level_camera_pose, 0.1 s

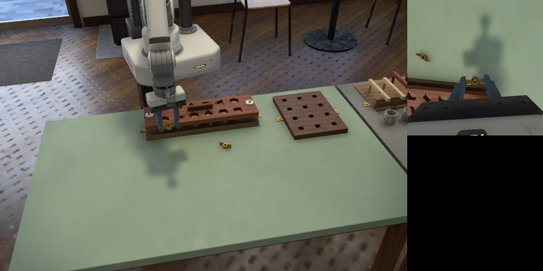R -141 748 1011, -1 100 0, -93 -1 -36, 41. Base. Camera 1642, -3 62 79, 100 4 0
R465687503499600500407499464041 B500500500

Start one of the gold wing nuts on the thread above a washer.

R477687511500600500410500457031
